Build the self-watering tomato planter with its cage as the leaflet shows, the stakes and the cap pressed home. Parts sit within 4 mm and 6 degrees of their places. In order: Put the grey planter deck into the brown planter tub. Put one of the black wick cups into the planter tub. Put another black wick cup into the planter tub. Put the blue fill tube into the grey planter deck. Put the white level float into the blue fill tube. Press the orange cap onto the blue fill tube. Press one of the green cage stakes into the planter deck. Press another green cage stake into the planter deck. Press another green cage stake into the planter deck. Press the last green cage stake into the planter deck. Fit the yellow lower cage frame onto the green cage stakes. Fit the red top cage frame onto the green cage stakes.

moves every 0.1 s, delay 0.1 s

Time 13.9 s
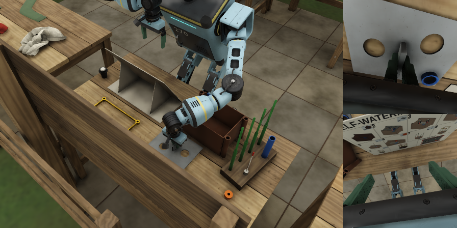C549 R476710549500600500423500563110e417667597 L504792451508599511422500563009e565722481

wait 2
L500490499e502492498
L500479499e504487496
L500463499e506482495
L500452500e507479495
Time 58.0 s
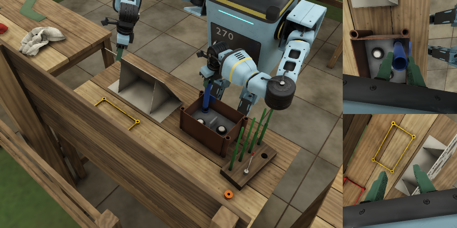C549 R438701513469595498492500600052e452651591 L542736500491599514583500556027e594681433

L500500500e494466500
L501501501e494467502
L501500500500501499500e494466503
Le493467505
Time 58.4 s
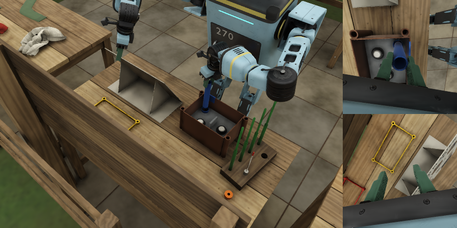C549 R438701514469595498492500600052e452651591 L542736500491599514583500556027e592668433

Le493467507
L500500500e495475506
Le498487503
hold
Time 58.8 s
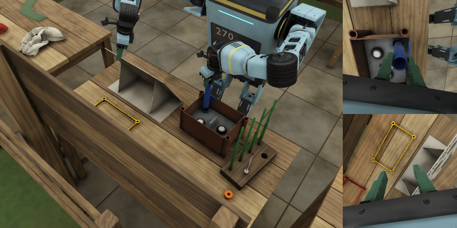C549 R438701513469595498492500600052e452651591 L542736500492599514583499556027e589655435

hold
hold
L499507499
L499514499
